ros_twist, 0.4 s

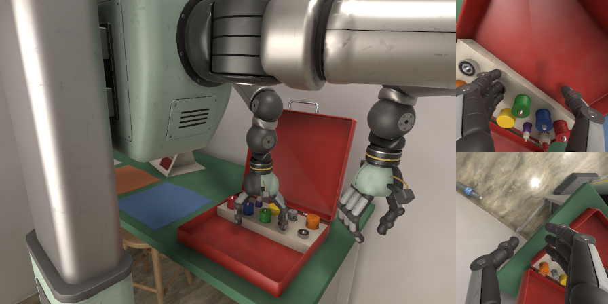R 338 -349 152, 0 0 -100, -77 64 0, 44, tips 0 -31 145, 23 30 146, 0 30 147, -23 30 146. L 318 -86 62, 4 -3 -100, -65 75 -5, 101, tips 0 60 145, 23 -58 147, 0 -59 146, -23 -58 146. Base. Camera -240 -490 481, 69 66 -31, 70 -72 2

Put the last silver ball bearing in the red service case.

right_twist: {linear: {x: 0.000, y: 0.000, z: 0.000}, angular: {x: 0.00, y: 0.00, z: 0.00}}
right_gripper: {position: 0.044}
right_thumb: {thumb_x: 0.000, thumb_y: 0.000, thumb_z: 0.000}
right_index: {index_x: 0.000, index_y: 0.000, index_z: 0.000}
right_middle: {middle_x: 0.000, middle_y: 0.000, middle_z: 0.000}
right_ring: {ring_x: 0.000, ring_y: 0.000, ring_z: 0.000}
left_twist: {linear: {x: 0.000, y: 0.000, z: 0.000}, angular: {x: 0.00, y: 0.00, z: 0.00}}
left_gripper: {position: 0.085}
left_thumb: {thumb_x: 0.000, thumb_y: 0.000, thumb_z: 0.000}
left_index: {index_x: 0.000, index_y: 0.000, index_z: 0.000}
left_middle: {middle_x: 0.000, middle_y: 0.002, middle_z: 0.002}
left_ring: {ring_x: 0.000, ring_y: 0.000, ring_z: 0.000}
cmd_vel: {linear: {x: 0.000, y: 0.000}, angular: {z: 0.000}}
